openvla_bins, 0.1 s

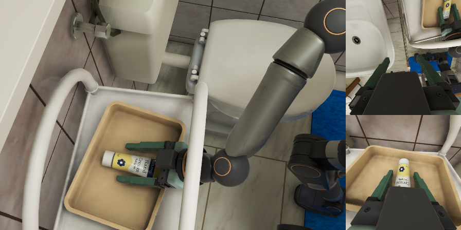R -93 99 762, -84 4 54, 21 -89 40, 59. L -9 254 430, 0 41 91, 28 -88 39, 80. Camera 1511, 0 -41 -91

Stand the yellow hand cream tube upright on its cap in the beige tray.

128 128 128 128 128 128 189 128 128 128 128 128 128 255
